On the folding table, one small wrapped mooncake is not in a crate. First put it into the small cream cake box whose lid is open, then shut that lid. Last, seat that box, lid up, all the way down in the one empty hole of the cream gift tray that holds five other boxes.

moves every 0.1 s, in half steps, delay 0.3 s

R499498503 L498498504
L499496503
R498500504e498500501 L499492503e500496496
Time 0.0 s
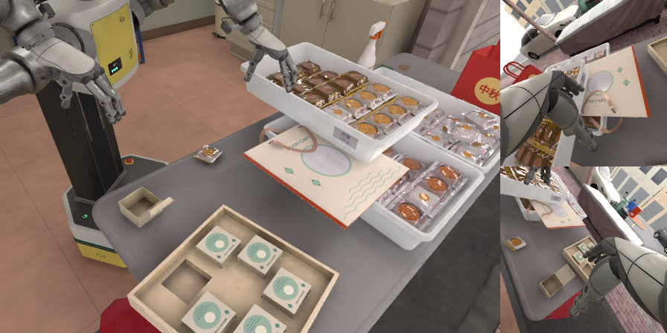C542 R423604406500600500597500475103t509490633i525612635m507613635r489613631e341610383 L520617467500600500403500525104t509510633i525388635m506387635r489387631e488568561

Re496500500 L497486502e500490496
Re494498501 L497478502e500484496
Re494496501 L499474503e500478496
Re492496502 L499470503e500474496
Re490496503 L498464504e500470496
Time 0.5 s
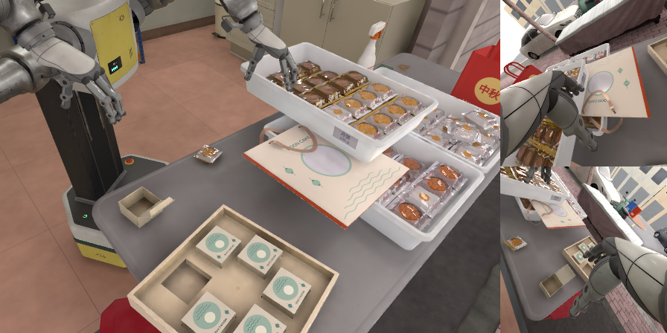C542 R423605406500600500597500475103t509490633i525612635m507613635r489613631e341610383 L520615467500600500403500525104t509510633i525388635m506387635r489387631e488567561

Re490494506 L497460502e500466496
Re488494507 L498458501e500462496
Re488494507 L499458503e500462496
Re488494507 L498458504e500464496
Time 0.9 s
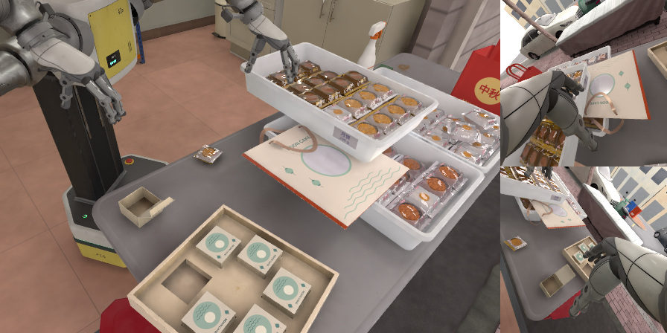C542 R423605406500600500597500475103t509490633i525612635m507613635r489613631e339609384 L520609467500600500403500525104t509510633i525388635m506387635r489387631e488561561

Re489494509 L498458504e500464496
Re489492509 L499458503e500462496
Re487492510 L499462503e500462496
Re489492509 L498464504e500468496
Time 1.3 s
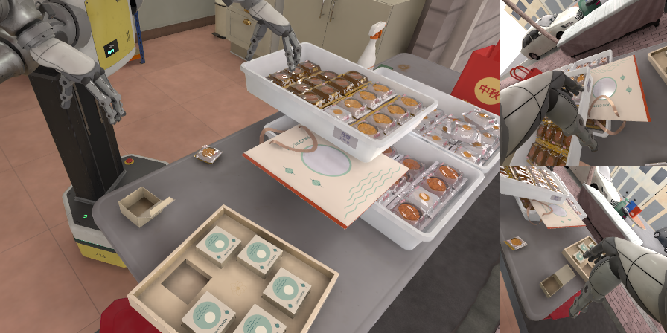C542 R423605406500600500597500475103t509490633i525612635m507613635r489613631e337607385 L520600467500600500403500525104t509510633i525388635m506387635r489387631e488552561

R498496501e491492508 L498468504e500474496
Re492494507 L499472503e500478496
Re494496506 L499478503e500482496
L497484502e500488496
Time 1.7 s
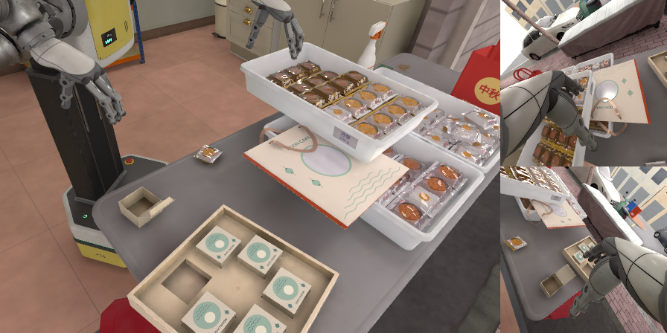C542 R423605406500600500597500475103t509490633i525612635m507613635r489613631e334605388 L520592467500600500403500525104t509510633i525388635m506387635r489387631e488543561

R498496504
hold
hold
L499496503
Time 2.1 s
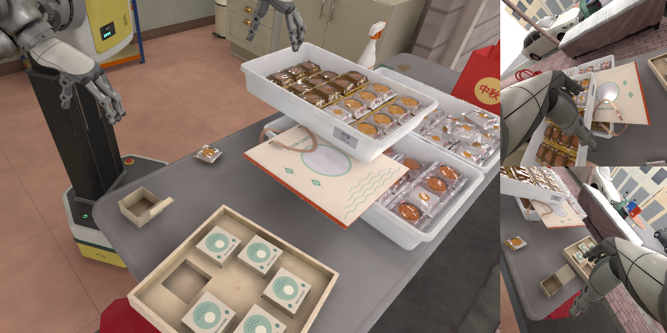C542 R423605406500600500597500475103t509490633i525612635m507613635r489613631e333604389 L520587467500600500403500525104t509510633i525388635m506387635r489387631e488539561

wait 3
Rr500491501
Rr499460495
Ri501500500r500434467
Rr500443446
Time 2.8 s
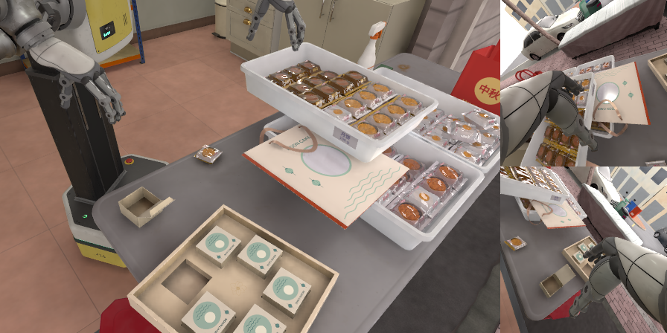C542 R423604406500600500597500475103t509490633i525612635m507613635r489613631e333604389 L520587467500600500403500525104t509510633i525388635m506387635r489387631e488539561

Rr502471450
hold
Rr501500490
Rr500501495
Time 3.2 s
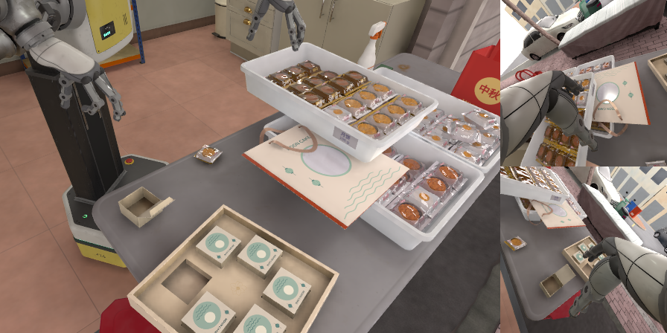C542 R423604406500600500597500475103t509490633i526612635m507613635r488548602e333604389 L520587467500600500403500525104t509510633i525388635m506387635r489387631e488539561

R500500504500502500500t501505501i500496501m500497500
R507506508500508500500t501509501i500493501m500493500r500500498
R517514513499516498500t502511500i500490500m500490500
R526524520499524498500t502510500i500490500m500489500
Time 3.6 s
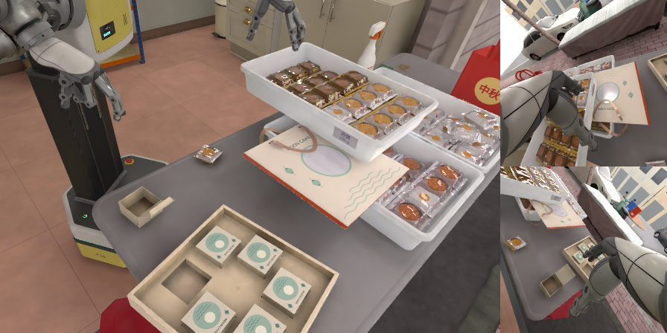C542 R423604406500600500597500475103t509490633i526612635m507613635r489543573e333604389 L520587467500600500403500525104t509510633i525388635m506387635r489387631e488539561

R533532524500530500500t499500500i500500499m500499500
R540536527500534500500t500511501i500495501m500493500r500500499
R543538528500536500500t500502500i500500499m500498500r500500501
R541540529500538500500i500496500m500495500
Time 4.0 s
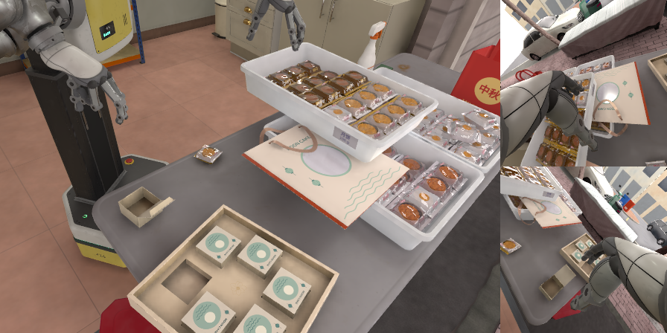C542 R427608408500600500593500464084t511502634i526601636m506603635r489543571e335601388 L520587467500600500403500525104t509510633i525388635m506387635r489387631e488539561

R538536528499536498500t500498499i500498499r500500501e568416478 L498498504
R534532526499532498500t500511500i500495501m500493500r500500498
R531530524501530497500t500500499i500499500m500499500r500500499e585478486
R533534524501532497500t500498500
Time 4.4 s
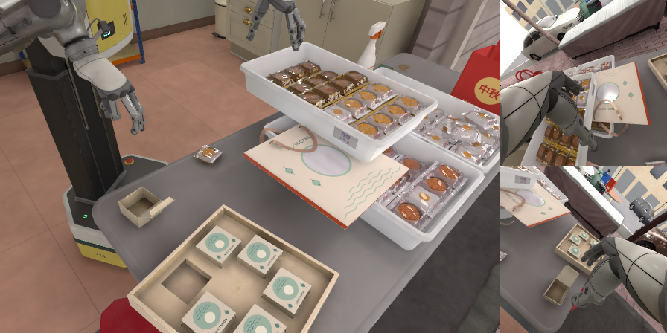C542 R436617414499600500580501440076t511506634i526599635m506598635r489543572e345586382 L520587467500600500403500525104t509510633i525388635m506387635r489387631e488539561

R537540531500534500500r500500501e626570492
R542542538500536500500e636564505
R543542544500536500500e630534511
R541542548500536500500e627486517
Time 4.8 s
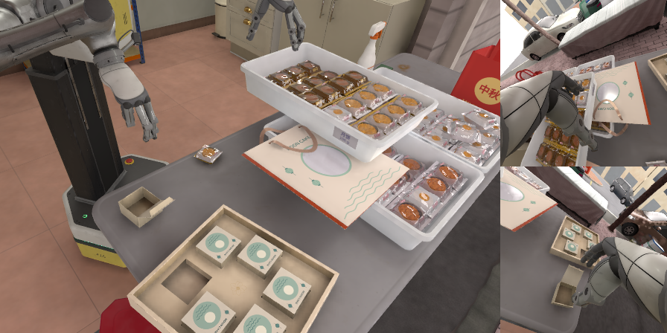C542 R444625419500600500563500422072t512508634i526596636m506595635r489543571e364581379 L520587467500600500403500525104t509510633i525388635m506387635r489387631e488538561

R538544547498538501500e628454523
R538546547498538501500e625458532
R537546550501538502500e618476546
R536548556500536500500e614490553
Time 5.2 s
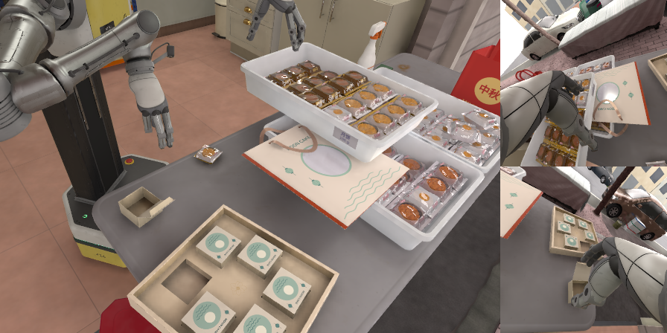C542 R453635427501600501539500408075t511505634i526597635m506596635r489543571e393588381 L520587467500600500403500525104t509510633i525388635m506387635r489387631e488538561

R534552561500536500500e608504559
R536552567500538500500e605508570
R537552573500538500500e600504573
R536552576502536499500e591502578
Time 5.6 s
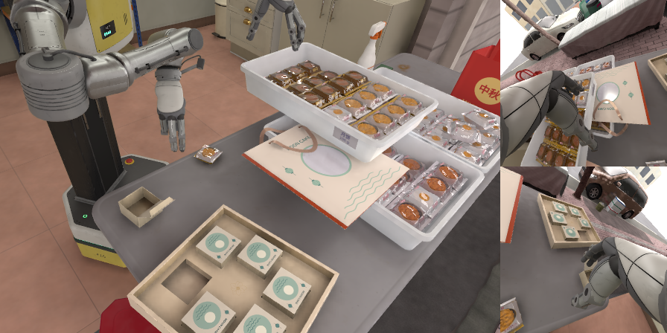C542 R462646438500600500511500401075t511505634i526597635m506596635r489543571e420582390 L520587467500600500403500525104t509510633i525388635m506387635r489387631e488538561

R535554577502536499500e583506583
R533550571500536500500e573500582
R529546564500532500500e562496580
R523534549502522499500e544490562
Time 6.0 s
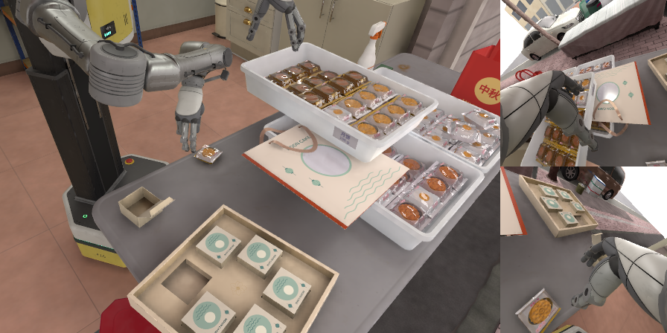C542 R470658453500600500482500402075t511505634i526597635m506596635r489543571e442583407 L520587467500600500403500525104t509510633i525388635m506387635r489387631e488539561

R512520532502514499500e527490542
R505508516e513494522
R500500504502502499500e503498505
hold
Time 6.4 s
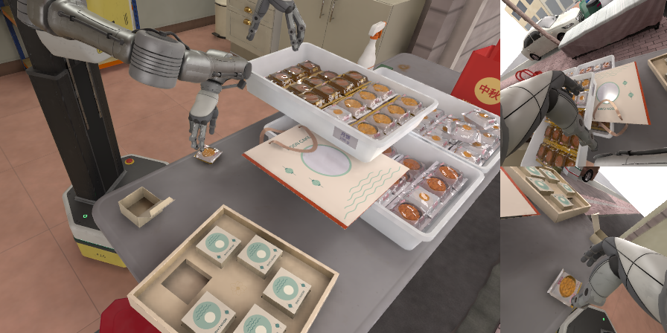C542 R477669467500600499460499408075t511505634i526597635m506596635r489543571e456582424 L520587467500600500403500525104t509510633i525388635m506387635r489387631e488538561

hold
hold
hold
hold
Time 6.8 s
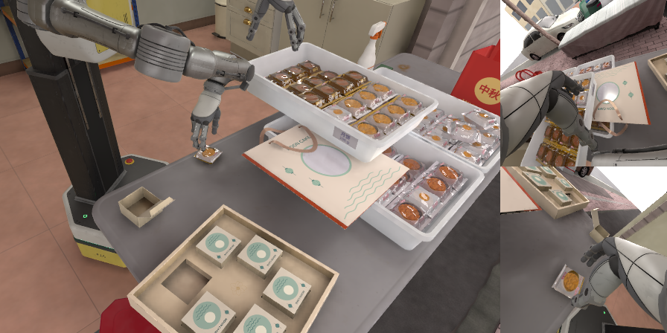C542 R478670469500600500457500410075t511505634i526597635m506596635r489543571e457581426 L520587467500600500403500525104t509510633i525388635m506387635r489387631e488538561

R497496502
hold
hold
hold
R497512499500502500500
